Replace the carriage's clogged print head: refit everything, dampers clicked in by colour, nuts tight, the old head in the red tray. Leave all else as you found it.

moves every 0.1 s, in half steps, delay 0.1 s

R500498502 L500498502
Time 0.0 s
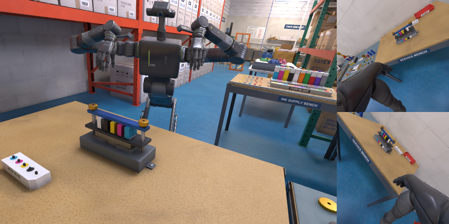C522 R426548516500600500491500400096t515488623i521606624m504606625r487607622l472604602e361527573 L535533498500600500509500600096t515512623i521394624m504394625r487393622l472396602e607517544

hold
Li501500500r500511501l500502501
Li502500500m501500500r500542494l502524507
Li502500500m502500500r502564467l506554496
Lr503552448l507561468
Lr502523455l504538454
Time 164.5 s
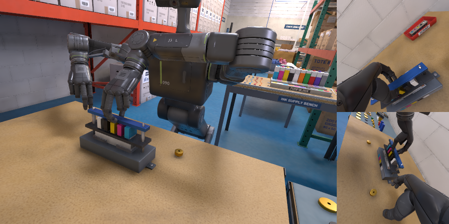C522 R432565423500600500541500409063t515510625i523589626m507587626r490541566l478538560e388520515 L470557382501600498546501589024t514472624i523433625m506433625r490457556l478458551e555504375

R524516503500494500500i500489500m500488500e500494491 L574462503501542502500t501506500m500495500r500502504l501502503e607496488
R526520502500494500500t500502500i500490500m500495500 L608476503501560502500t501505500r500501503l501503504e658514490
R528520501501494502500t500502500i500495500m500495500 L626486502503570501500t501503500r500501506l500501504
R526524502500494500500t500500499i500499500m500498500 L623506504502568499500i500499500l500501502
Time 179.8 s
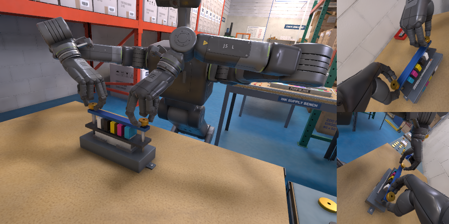C522 R448554392500600500598500478029t515525624i524569625m506569625r490540564l479539558e396524463 L490554372500600500563499578028t515475624i524431625m506432625r490460563l478460557e584509373

R501498502500378500500l500500502 L500498500500376500500e389462501
R503498501500402500500i500495500m500496500 L501498502500400500500i500504500
R503498501500452500500t500504499i500498499m500499499 L501496502499452498500i499500500m499500500
R501496502499514503500t501513496i499495498m500495497r500501498l500501498 L501496502499512498500t502488497i499504499m499504499r500499498l501499499
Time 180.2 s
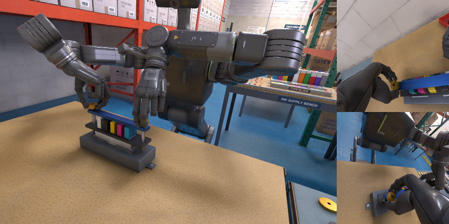C522 R449554392501600501592499539022t516528625i524565625m506565625r490540566l479539559e405526449 L490554371500600500506500600023t514473625i524435625m506434625r490460566l478461559e568504374

R501498502499570503500t501522492i498491497m500492496r500500497l501500497e461498555 L501498502500570500500t503479493i498508497m499508496r500500497l501499497
R501496502499604503500t501524491i498489496m500490496l501500497 L503498501500604500500t504475492i499510497m500510496
R503496501498618501500t502523492i498488497r500500497l501500498 L503498501500618500500t503476492i499510497m500510496r500500497l501500497e605540500
R503496501500614500500m500489496r500500497l500500498 L502498499500616500500t502477492r500500497
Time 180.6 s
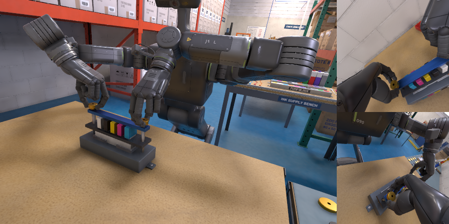C522 R448554393499600500598501482019t514530624i524565625m506565624r491540563l479539556e397525462 L490554372501600500559500581019t516470624i524436625m506436624r490460563l479460556e582509373

R503496501499610498500l500500498 L500496500500610500500t501477492r500500497l500500498
R502496499499604498500r500500497l500500498 L500498500501604502500r500500497l500500498
R500496500497604499500e488464545 L500498500501604502500
R500496500500602500500m499491496r500501497l500501498 L500498500501602502500r500500497l500499498
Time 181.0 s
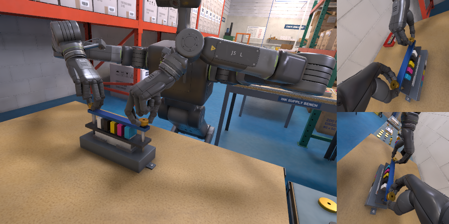C522 R449554393500600500555500416019t514530624i524564625m506564625r491540559l479539554e392521475 L490554371500600500599500513019t516470624i524436625m506436624r491460559l479460554e591517374

R500496500500602500500 L500498500500602500500
R500498500500602500500 L500498500500604500500
R500498500498604501500t503523492m500491497r499501499l500501499 L501498502500606500500t500477492r499499499l500499498
R500496500500612500500 L499498503500612500500
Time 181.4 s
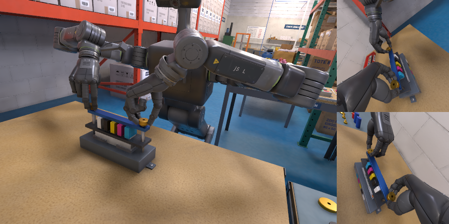C522 R449555393500600500498500400019t514530624i524564625m506564624r490541557l479540552e393514473 L490554371500600500589500454019t516470624i524436625m506436624r490460558l479459552e584524371

R499496498500620500500 L499498503500618500500
R499496498500622500500r500501499l500501499 L499498503499622498500t499477492r500498499e384502497
R500496500499614503500e565458410 L499498503499614498500
R498496501499574503500t503522492i499491497m500492497r500501499 L500496504499574498500
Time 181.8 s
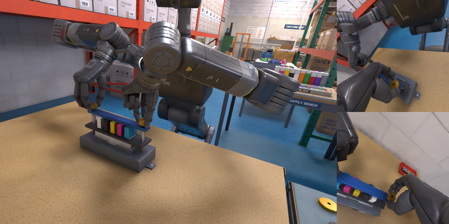C522 R449554392501600500428500430019t514529624i523563625m506564625r490542556l478542551e403507458 L490554371499600500531500405019t516470624i524436625m506436624r490458556l478459551e564526370

R498496501r500501499 L500496504499532498500
R498496501502508499500t504521493i499492497m500493497 L500496504499508498500
hold
hold
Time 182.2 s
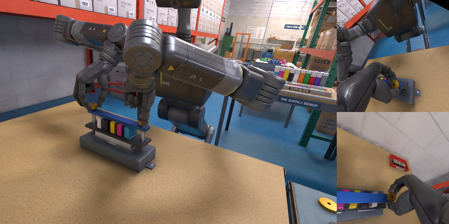C522 R449554392500600500419500441019t514529624i524563625m506564625r490543556l478542551e406505455 L490554371499600501517501401019t516470624i524436625m506436624r490458556l478459551e560526370

R501498502500500500500t505523492i498491497m500492497
hold
hold
hold
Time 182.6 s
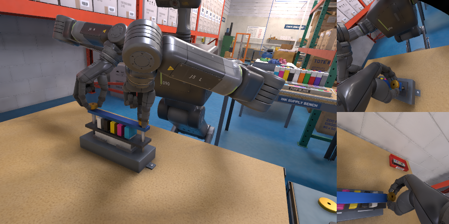C522 R449555392500600499419499442019t514529624i523563625m506564625r490543556l478542551e406505455 L490554371499600501517501401019t516470624i524436625m506436624r490458556l478459551e560526370

hold
R501498502500500500500
hold
Lt498477492m500509497r500499499
hold
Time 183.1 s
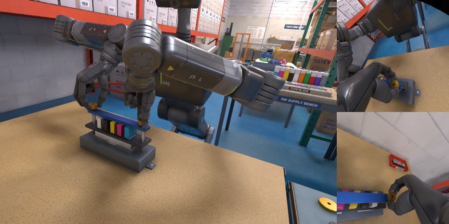C522 R449555393499600499419499442019t514530624i524564625m506564625r490543556l478542551e406505455 L490554371499600501517501401019t515470624i524436625m506436625r490457556l478459551e560526370

R499498503502498499500t503515496i499494498m500494498 L500498504499498498500t499485495i499507498m500506498
R498496501502490499500t501504499i500498499m500498499 L500498504499490498500t500496499i500502499m500502499r500501500
R498496501502472499500t500499500i500501500m500501500 L499498503499472498500t501501500i500499500m500500499
R498496501502434499500t500499500i500501500m500502500 L501498502497434499500t501501500i500498500m500499500
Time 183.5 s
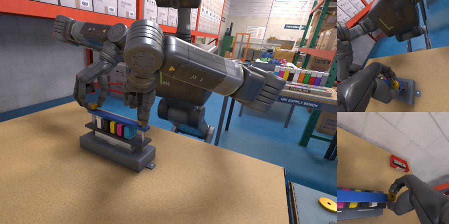C522 R449554392500600499424499436022t514528624i524564625m506565625r490543556l478542551e404505456 L490554371499600501525501403021t515472624i525436625m506435625r490458556l478459551e562526370

R499498503502400499500t500499500i500502500m500503500e448530576 L501498502497400499500t501501500i500497500m500498500e592500498
R499498503500384500500t499499500i500503500m500503500 L504498503499386498500t501502500i500498500m500497500
R500498504500384500500t499499499m500502500 L502498504500384500500
R499498503499388498500i500501500 L501498502500388500500m500499500e586480512
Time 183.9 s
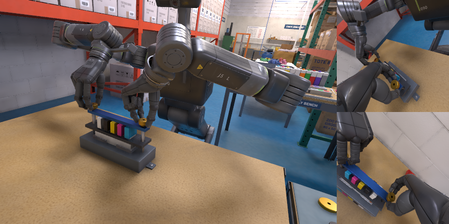C522 R449554393499600501493501400027t514526624i524568625m506568625r490543556l478542551e394512471 L490554371501600500587499451027t516474624i525433625m506432624r490458556l478459551e581526370

R500498500499394498500r500500501l500500501 L501496502501394502500t500501500r500501502l500501501
R500498500499396498500t500499500i500501500r500499504l500498504 L501496502501398502500i499499500r500500503l500501503
R501498502499398498500l500499503 L502498504499398503500t499501500m500499500r500501503l500501503
R501498502499398498500r500498506l501498505e504552473 L501498502498398501500m500499501r500501506l501501506e509458509
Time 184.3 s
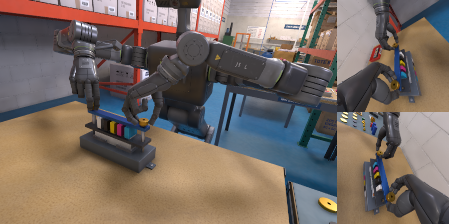C522 R449554393500600501552501414029t514525624i524568625m506568625r490542559l478541554e391520475 L490554371500600500600500509028t516475624i524432625m506432625r490459559l478460553e591520373

R501500502500398500500t501500500r500500504l500500503 L501498502500398500500r500500504
R501500502500396500500r500500504l500500503 L499496503501398502500r500500503l500500503e459476495
R501500502500390500500r500500502l500500502 L499498503501390502500r500500502l500500502
R501498502499382498500t500501500i500499500m500498500r500499503l501499503 L500496500501382502500t500498500m501502500r500501503l500501502
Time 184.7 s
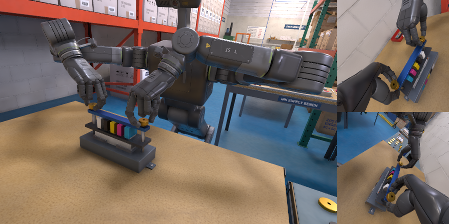C522 R448554393500600501595500468029t515525624i524569625m506568625r490541564l478540557e395527465 L490555372500600500570500571029t515475624i524432625m506431625r490459563l478460558e585514373

R501498502499378498500t500504500i500496500m500495500 L500496500500376500500t500495500i500503501m501505500
R501498502498384501500 L501496502499382498500m500505500e388448508
R503498501498426501500i500496500m500496500 L501498502499426498500t500501500i500504500m500504500e427454512
R501496502501480502500t500501500i499500500m500499500 L501496502497480499500t501496499i500502499m500502499
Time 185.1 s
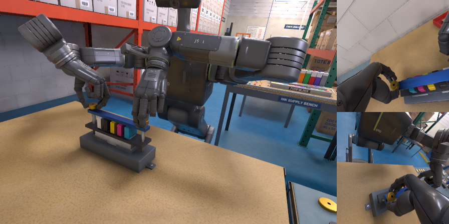C522 R449554392501600500592499539023t515527624i524565625m506565625r490540566l479539560e405528449 L490554371500600500506500600024t514474625i524435626m506435626r491460566l479461559e568505373

R501498502501546502500t500511498i499496499m500495498r500500498l500500498 L502498504500544500500t503485496i499505498m500506497r500499498l500499498
R501498502501592502500t501517495i499493498m500493497r500500497e451500570 L502498504502590499500t503476493i499508497m499509496r500500497l501500497
R501498502498616501500t502517495m500492497l501500497 L501498502502614499500t503475492i498510497m499511496l501499497
R501498502498620501500t502518494i499492497m500491496r500500497l501501497 L501496502500620500500t501479493i499509497m500510496r500500497l501499497
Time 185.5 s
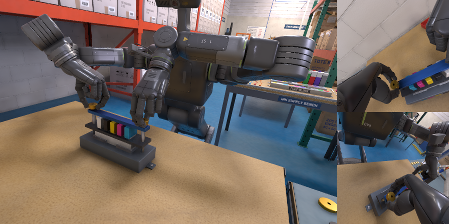C522 R448554392500600500600501492020t514529624i524564625m506564625r490540563l479539558e398528459 L490555371500600501551499586020t516471624i524436625m506436625r491460563l479461557e580509373

R501498502500616500500t503520493i499491497m499490495r500500497 L500498500498616501500t501482495i499508498m500509497r500500497
R501498502499608498500t503521493m499489495l500500498e472476570 L500498500498610501500t501481494i499509498m500509496l500500498
R501496502497604499500m499490496r500500497l500500498 L501498502500604500500t501478493i498510497m500510496r499500497l500500498
R501496502497602499500t502514496i499495499m500494498l500500498 L501498502500604500500t501477492l500500498
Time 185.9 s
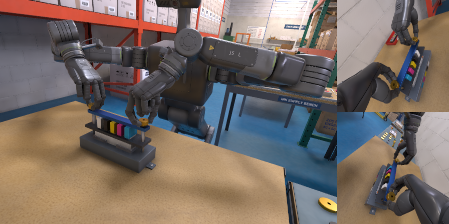C522 R448555393499600500568500426019t514529624i524564624m506563624r490540560l479540555e392524473 L490554371501600500596499529019t516471624i524436625m506437625r490460560l479460554e591518373

R501496502500604500500t503515496i498494499m500493498r500501497l500501498 L501498502501604502500t500477492r500499497l500499498e485528492
R501498502500606500500t503517495i498493498m500492497l500501498 L501498502500606500500r500499498l500499498
R503498501500608500500t503521493i498490497m500490496r499501498l500501498 L501498502500608500500
R503498501499612498500r499501498 L501498502500612500500
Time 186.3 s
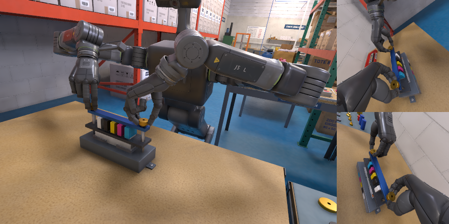C522 R449554393500600500504500400020t515529624i523565625m506564625r490541557l479541552e392518473 L490554371501600500591499460019t516471624i523436625m506436625r490459557l478459552e585523371

R502498499500618500500t503522492i499488496m500487495l500501499 L501498502500618500500t500480493r500499499l500499499e403514489
R500498500500622500500r500502499 L501498502500622500500t500478492m499511495
R503496501501620502500t503519494i499490497m499490496e565454406 L501498502500620500500t500481493i499509497m499509496
R501496502501580502500t501509498i499497499m499496499r500501500e547460440 L501498502500580500500t500492498i500504499m500504499
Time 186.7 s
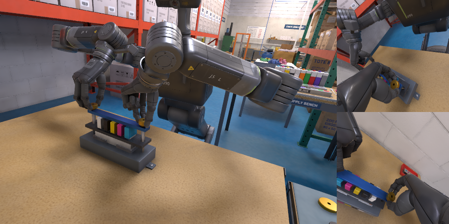C522 R449555393500600500426500433019t514529624i524563625m506563625r490543556l478542551e401511458 L490555371500600501527501404019t516471624i523436625m506437625r490458556l478458551e565526370

R501496502501528502500t500501500i499501500m500501500r500499500l500499500 L501496502498526501500t500501500i500499500m501500500r500501501l500501501
R501496502500462500500t501499500i499502500m501502500 L502496504497462499500m501498500
R501498502502414499500i500503500m500502499e454522566 L502498504497414499500t499501500i499498500m500498500e582498496
R501498502502386499500t500499499i500503500m500502499 L501498502499386498500t500501500i500498500m500498500
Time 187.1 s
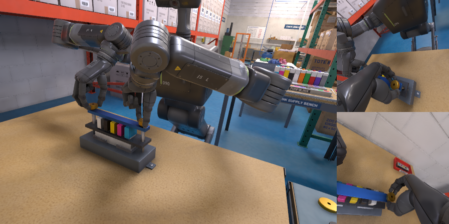C522 R449554392500600500441500419024t515526624i524566625m506566625r490542556l478541551e400510461 L490555371500600500547500411024t515474624i523434625m507434625r490459557l478459552e569526370

R501498502500380500500m500502500 L503498501500378500500t501502500i500497500m500498500
R499498503499382498500i500501500e462540573 L501498502500382500500i500499500e596480514
R499498503499386498500i500499500 L501498502499386503500m500498500e580460518
R498496501499392498500i500499500m500501500r500500501l501500501 L501496502499394503500r500500502l501501502
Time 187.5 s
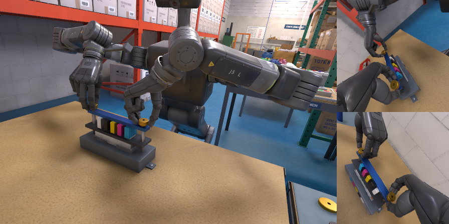C522 R449554393499600501516501401026t514526623i524567625m506567625r490542556l478541551e392517474 L490554371501600500596499471028t516475624i523432625m506432625r490459557l478459552e587521372

R500498500499398498500t500499500i500500501r500499502 L501498502499398503500t499500500r500501506l501502503
R500498500499400498500t501499501m500501500r500499506l501499505e502546478 L501498502501400502500i500499500l501501505e516454512
R502498499499400498500i500501500 L501498502500400500500r500500503
R501498502499398498500 L501496502500398500500r500500502l500500503e469476497
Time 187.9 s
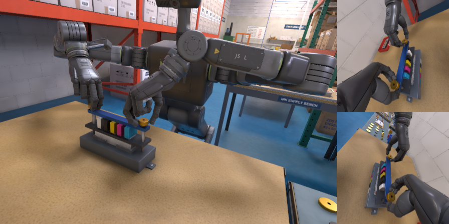C522 R449554393500600501574501433028t515525624i524568625m506568625r490541561l479540555e392525472 L491555371501600500593499538029t515475624i523432625m506431625r490460563l479461556e592512375

R501498502499392498500i500501500r500500504l500500502 L499496503500392500500r500500502e441490488
R501500502498386501500r500500504l500499504 L499498503501386502500m500501500r500500503l500500503
R503498501498380501500t500505500i500496500m500496500 L500498500498380501500t500495500i501504500m500505500
R503498501500378500500i500495500r500500502 L501498502497378499500e387462502
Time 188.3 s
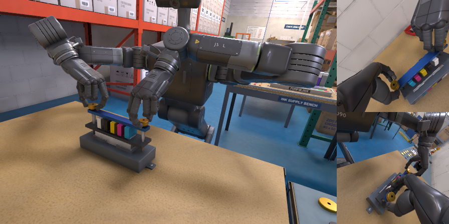C522 R448554392500600500600500502027t515526624i524568625m506568625r490541565l478539559e399528457 L490555371500600501542500591027t515474624i523432625m506433625r491460566l479461559e578509373

R501498502500410500500i500495500m500496500 L501496502499408498500t500495500i500504500m500505500e413460508
R501498502500462500500t500504499i500499500m500499500 L501496502499462498500t501498499i500499500m500501499
R502498504499528503500t500514496i499495498m500496498r500500498l501501498 L501498502502526499500t502489497i499503499m500505498r500499499l500500498
R501498502499580503500t501522492i498490496m500491496r500500497 L502498504502578499500t503479494i499507498m499509496r500500497
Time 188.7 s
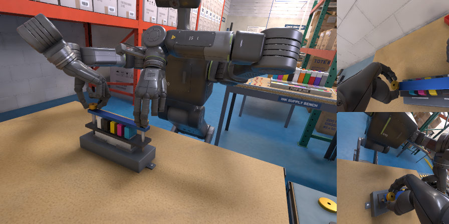C522 R448555392500600500596500526021t515529624i524564625m506565625r490541565l479539559e404528450 L490555371500600500519500598022t515472624i524435625m506436625r491460565l479461559e569504373

R501498502501610502500t502523492i498489497m499490496l501500497e447502583 L503498501500608500500t503475492i498510497m499511495l501500497e597536495
R501496502500618500500t503523492i498489497m499489496r500500497l500500497 L503496501500618500500r500500497
R503496501500614500500r500500497 L503496501500614500500i499510497m500512495r500500497l501499498
R503498501499608498500m500490496r500500497l500500498 L500498500501608502500i499511497l500500498
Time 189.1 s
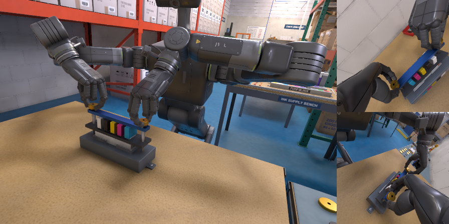C522 R448555393499600500592501460019t515530624i524564625m506564625r490540562l479540556e394528466 L490555371501600500576499565019t516470624i523436625m506437625r491460562l479460557e587512373

R501496502499604498500r500500497l501501498e479472557 L500498500501604502500t500478492r499500497l500500498
R501496502498602501500 L500498500501602502500m500511496l500500498
R501496502500602500500r500501497l500501498 L501498502500602500500t500477492r500499497l500499498e490524494
R500498500500604500500 L501498502500604500500
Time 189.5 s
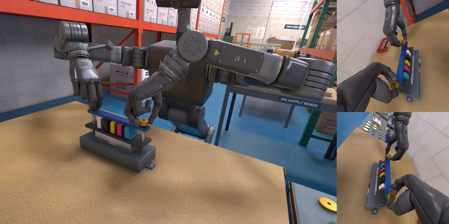C522 R449555393500600500537501407019t515530624i524564625m506564625r490541558l479541553e391522475 L490555371501600500600499493019t516470624i524436625m506437625r490460559l479460554e591519373

R500498500500604500500l500500498e510476476 L501498502498606501500t499478492r500499498l500499498
R502498499500610500500r499501498l500501498 L501498502501610502500
R500496500500616500500 L501498502500616500500e411516487
R500496500498622501500 L501498502500622500500t499484495i499507498m500509497r500499499l500499498
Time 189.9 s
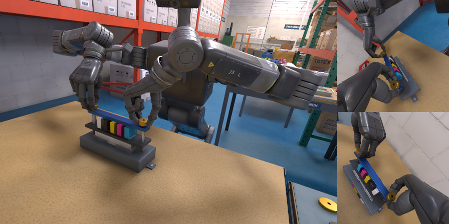C522 R449555393500600501473501404019t515530624i524564625m506564624r490542556l478542551e395517468 L490555371500600500575500434019t515470624i524436625m506436625r490459557l478459552e579524370

R501496502500622500500e561448410 L501498502500622500500t499482494i499508497m500509496
R500496500500604500500e561434428 L499498503500604500500t499480493i498509497m500511495r500499499
R500496500501560502500 L499496503500558500500t500478492i498510497m500512495r499499499
L502496504497522499500
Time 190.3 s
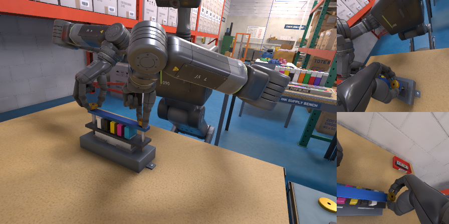C522 R449555392500600500420500440019t514529624i523563625m506564625r490542556l478542551e405507455 L490555371499600501518501402019t515471624i524436625m506436625r490458556l478458550e561524370

hold
Lt499483495i499507498m500509497r500499500
Lt499484495m500508497
hold
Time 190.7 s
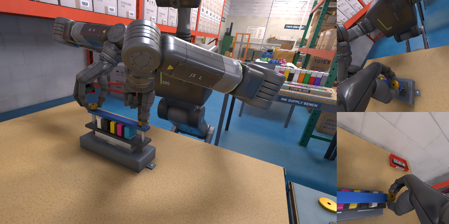C522 R449555392500600500419500441019t514529624i523563625m506564625r490542556l478542551e405506454 L490555371500600500517500401020t514471624i524436625m507436625r490457556l478458550e561524370

R499496503500500500500t505523492r500501499 Li499506498
hold
hold
hold
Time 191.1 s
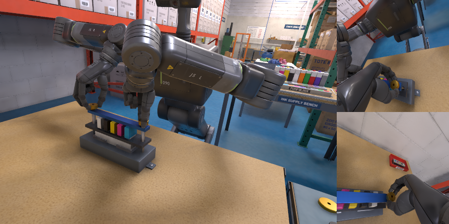C522 R449555393500600500419500441019t515529624i523564625m506564624r490543556l478542551e405506454 L490555371500600500517500401020t514471624i524436625m507436625r490457556l478458550e561524370

R500496500500492500500t502513496i499494498m500495498 L502496504500492500500t500491498i499504499m500505498
R501496502500478500500t500501500i500499500m500499500 L502496504500478500500t500499500i500501500m500501500
R501496502502442499500t500499500i500501500m500501500 L501496502500442500500t500501500i500499500m500499500e554500496
R501498502502406499500t499499500i500502500m500502500 L501498502500406500500t500501500i500498500m500498500
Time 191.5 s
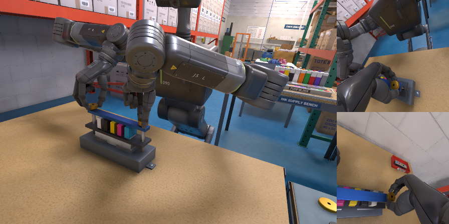C522 R449555393500600500430500428022t516527624i524565625m506564625r490543556l478542551e402508458 L490554371500600500534500406023t513473625i524436625m507435626r490457556l478458550e565524370

R501498502499384498500t499499500i500502500m500502500e446538586 L501498502498384501500t501501500i500497500m500498500
R501498502499378498500t499498500i500503500m500503500 L501498502498378501500t501502500i500497500m500498500
R501498502497386499500i500502500m500502500 L501496502499384503500i500498500e590476515
R499500503499392498500m500501500r500500501 L501498502501392502500m500498500r500501502l500501501e573462517
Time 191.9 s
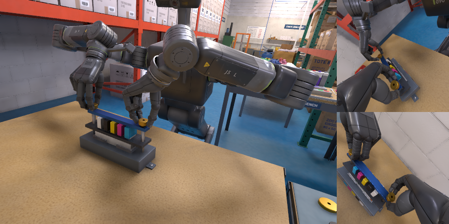C522 R449554393499600500510500400028t515525624i524568625m506568625r490543556l478542551e393515473 L490554371501600499594499466028t514475624i524432625m507432626r490457556l478458550e585522371

R501498502499398498500r500499502l500499501 L500496500501398502500r500503503l500501503
R500498500499400498500i500501500m500501500r500498506l501498505 L501498502501400502500t501500500r500504505l501502506e532450517
R500498500499400498500r500499504l500498504e503550476 L501496502499400503500r500501506l501501504
R501498502500398500500r500499507l501498504 L502496504498400501500i500499501r500500505l501502504
